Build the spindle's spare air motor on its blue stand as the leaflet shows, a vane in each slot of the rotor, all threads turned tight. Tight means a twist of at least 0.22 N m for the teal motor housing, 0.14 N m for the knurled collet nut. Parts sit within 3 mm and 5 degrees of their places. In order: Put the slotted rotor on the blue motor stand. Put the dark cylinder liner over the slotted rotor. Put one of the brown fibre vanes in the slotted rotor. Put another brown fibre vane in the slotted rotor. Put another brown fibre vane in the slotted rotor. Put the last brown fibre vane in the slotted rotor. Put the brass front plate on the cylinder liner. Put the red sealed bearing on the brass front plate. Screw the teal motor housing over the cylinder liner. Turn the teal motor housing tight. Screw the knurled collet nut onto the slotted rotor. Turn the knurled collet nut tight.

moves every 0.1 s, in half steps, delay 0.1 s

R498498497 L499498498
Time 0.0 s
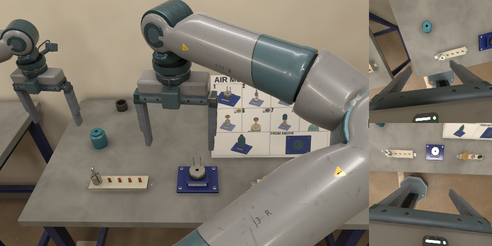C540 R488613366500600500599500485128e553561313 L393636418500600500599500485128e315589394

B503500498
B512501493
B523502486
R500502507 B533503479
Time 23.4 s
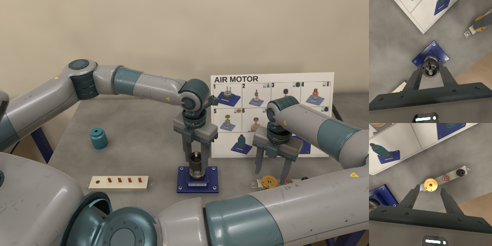C540 R555688402500600500583500444070e576597322 L497679409500600500581500442052e415609433

L496510498
L497510499
L497510499
L497510499
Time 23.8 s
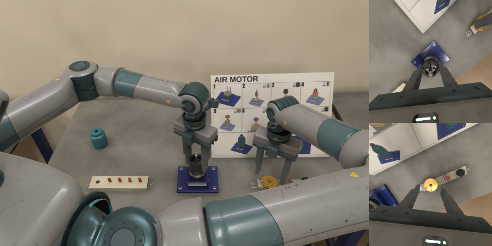C540 R555688402500600500583500444070e576597322 L497681409500600500581500442052e415610433

L497508499
L497508499
L497510499
L497510499
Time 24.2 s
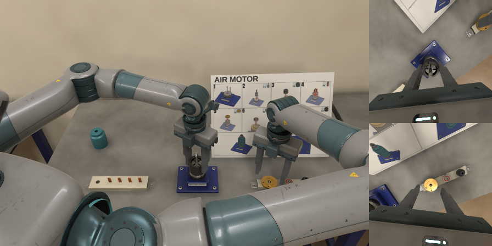C540 R555688402500600500583500444070e576597322 L497683409500600500581500442052e415611433

hold
hold
hold
L496500498500500500514
hold
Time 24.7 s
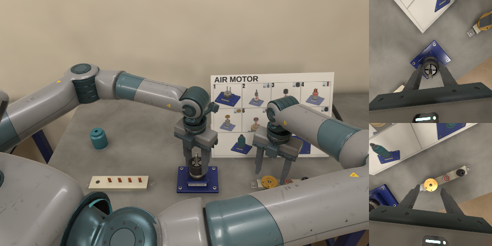C540 R555688402500600500583500444070e576597322 L497684409500600500581500442052e415612433

hold
hold
L497496499
L497486499
L497470499
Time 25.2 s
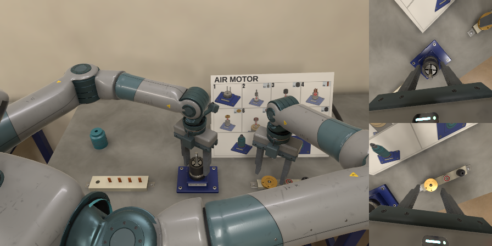C540 R555688402500600500583500444070e576597322 L497684409500600500581500442066e415612433

L497444499
L497420499
L496404498
L494398497
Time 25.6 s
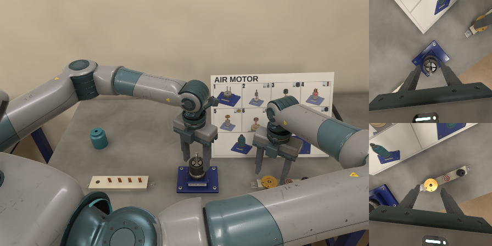C540 R555688402500600500583500444070e576597322 L497675410500600500581500442066e415605433

L475406496500494500500
L451420496500482500493
L412460496500458500500
L381498495500432500494e406486546
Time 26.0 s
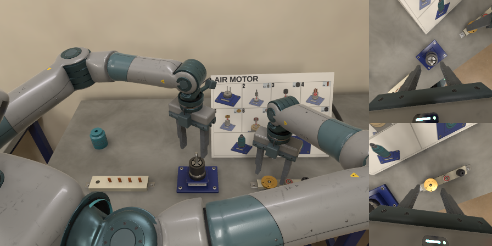C540 R555688402500600500583500444070e576597322 L492661409500600500584500447059e409597436

L360526494500406500500
L352538492498390501493
L353538491498382501500
L358540491498378501492
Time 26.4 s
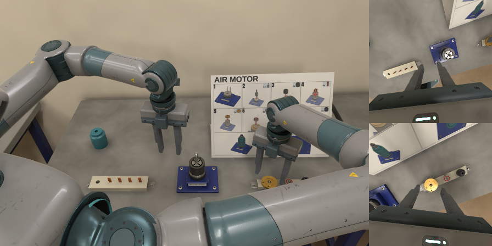C540 R555688402500600500583500444070e576597322 L468665409501600501600499504045e390597444

L363538492498376501500
L365538491498376501493
L361538493498376501500
L360540492498378501495
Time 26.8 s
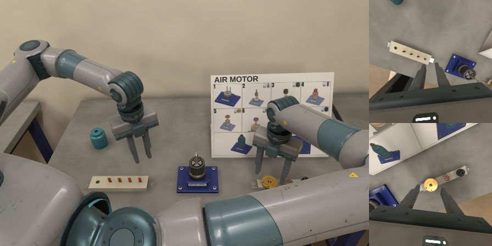C540 R555688402500600500583500444070e576597322 L449670408501600501579499561030e371599449

L360540492498386501500
L369544494498398501500e376522503
L395550495498418501500e404528498
Re500502507 L425556495498438501497e432538496
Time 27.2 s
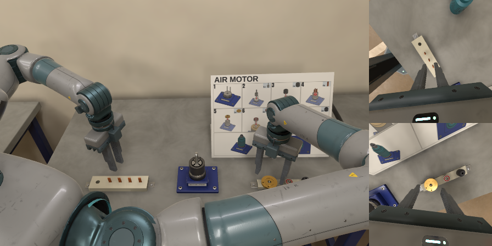C540 R555688402500600500583500444070e576597322 L427678408501600501528499596025e351603450

L458550495498460501500
L479540496500476500500
L492522498
hold
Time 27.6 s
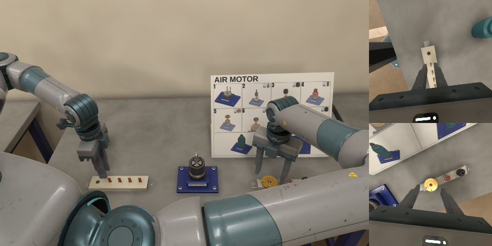C540 R555688402500600500583500444070e576598322 L420686407500600500505500600022e347609449

hold
L497500499
hold
hold
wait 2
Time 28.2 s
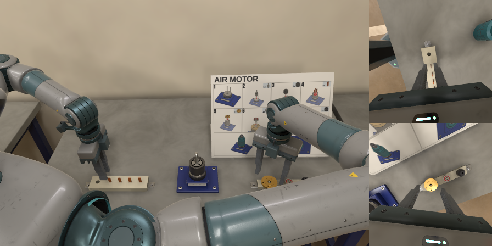C540 R555688402500600500583500444070e576598322 L420686407500600500504500600022e346609449

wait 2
L500504500
L500512500
L499522498
L499526498
L499524498
